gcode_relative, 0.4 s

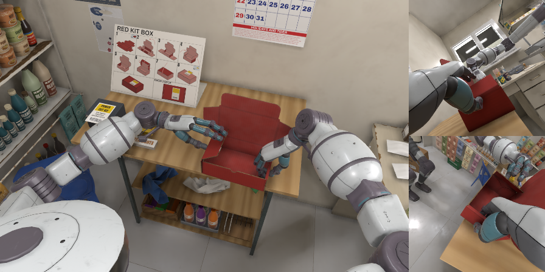R 778 -325 851, 0 -20 -98, -5 98 -20, 5, tips 30 72 142, 30 99 154, 6 97 155. L 796 -64 902, -4 -79 -62, 3 62 -79, 74, tips 24 -43 150, 32 -135 152, 5 -141 156. Base. Camera 75 -253 1720, 67 18 -72, 28 -96 2

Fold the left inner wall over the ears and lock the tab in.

T1 G91 G1 X0.0 Y0.0 Z0.0 A0.0 B0.0 C0.0 S0.0
T2 G91 G1 X0.0 Y0.0 Z0.0 A0.0 B0.0 C0.0 S45.9
T2 M100 (index) -1.1 19.3 3.9
T2 M100 (middle) 1.2 25.7 2.6
